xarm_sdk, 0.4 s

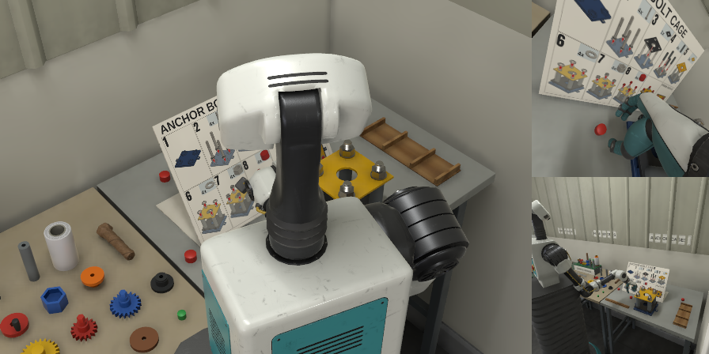R 568 -221 85, -1 -1 -100, 99 -17 -1, 43, tips 15 18 124, 24 76 125, 7 76 126, -10 41 66, -21 39 60. Base. Camera -539 243 1237, 70 -28 -66, -39 -92 -2
arm.set_servo_cartesian([568.0, -220.7, 85.1, -179.6, 0.5, 80.2])
arm.set_gripper_position(380)
arm.move_thumb(14.9, 17.8, 124.1)
arm.move_index(23.7, 75.6, 125.3)
arm.move_middle(6.6, 75.8, 125.5)
arm.move_ring(-10.1, 40.6, 66.2)
arm.move_little(-21.2, 38.8, 59.8)
base.move(0.0, 0.0, 0.0)

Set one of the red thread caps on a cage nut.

arm.set_servo_cartesian([572.8, -210.5, 51.7, -180.0, 0.3, 89.6])
arm.set_gripper_position(383)
arm.move_thumb(15.0, 17.9, 124.1)
arm.move_index(24.0, 75.6, 125.5)
arm.move_middle(6.6, 75.2, 125.3)
arm.move_ring(-10.2, 40.7, 65.7)
arm.move_little(-20.9, 39.2, 59.5)
